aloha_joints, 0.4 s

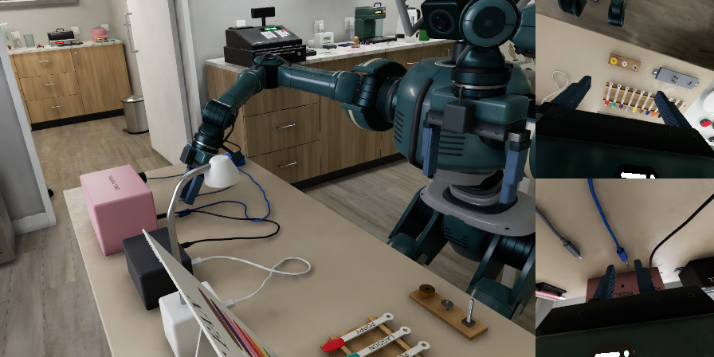R joints 113 65 -119 105 -104 57 -134, 542 -341 50, 50 -1 -86, 2 100 0, 33. L joints 148 56 -117 116 -53 98 -125, 340 241 232, 0 0 -100, 0 100 0, 110. Torso joints 257. Base. Camera 859 565 484, -48 -79 -39, -84 54 -6
[2.577, 0.972, -2.035, 2.025, -0.925, 1.707, -2.174, 1.00, 1.965, 1.132, -2.071, 1.833, -1.823, 0.999, -2.335, 0.30, 0.257, 0.000, 0.000, 0.000]

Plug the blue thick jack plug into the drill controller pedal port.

[2.577, 0.972, -2.035, 2.025, -0.924, 1.707, -2.174, 1.00, 1.895, 1.139, -2.081, 1.792, -1.814, 0.896, -2.461, 0.30, 0.257, 0.000, 0.000, 0.000]
